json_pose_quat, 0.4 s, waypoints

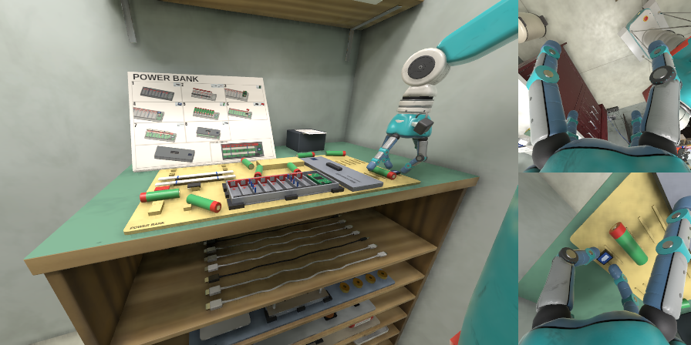R 241 -604 29, 1 1 -100, 93 -36 0, 22, tips 0 -18 123, 93 0 112, 0 17 123, -96 0 109. L 387 290 431, 0 0 -100, 0 -100 0, 126, tips 0 73 123, 73 0 123, 0 -73 123, -73 0 123. Base. Head -41 21. Camera 148 -62 174, 70 -62 -35, -66 -75 0
{"right": {"position": [0.241, -0.604, 0.029], "rotation": [0.001, -0.824, -0.566, -0.005], "gripper": 0.022, "thumb": [0.000, -0.018, 0.123], "index": [0.093, 0.000, 0.112], "middle": [0.000, 0.017, 0.123], "ring": [-0.096, 0.000, 0.109]}, "left": {"position": [0.387, 0.290, 0.431], "rotation": [0.000, 1.000, 0.000, -0.001], "gripper": 0.126, "thumb": [0.000, 0.073, 0.123], "index": [0.073, 0.000, 0.123], "middle": [0.000, -0.073, 0.123], "ring": [-0.073, 0.000, 0.123]}, "base": [0.000, 0.000, 0.000], "head": [-0.721, 0.360]}

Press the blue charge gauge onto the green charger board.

{"right": {"position": [0.241, -0.603, 0.024], "thumb": [0.000, -0.018, 0.124], "index": [0.095, 0.000, 0.109]}, "left": {"position": [0.386, 0.290, 0.431]}, "head": [-0.723, 0.360]}
